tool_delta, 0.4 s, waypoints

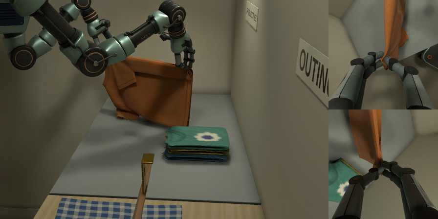R 89 361 1552, 26 85 46, 50 -53 68, 0, tips 0 -7 145, 12 3 146, -12 5 146. L -220 361 1776, 45 88 13, -54 39 -74, 0, tips 0 9 145, 12 -6 147, -12 -6 147. Base. Camera 628, 1 33 95, 100 -2 0

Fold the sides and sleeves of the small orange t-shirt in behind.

R498516535499497499500t500525485i500481490m500481489 L490478530502492500500t500474485i500521489m500521488 B500500500
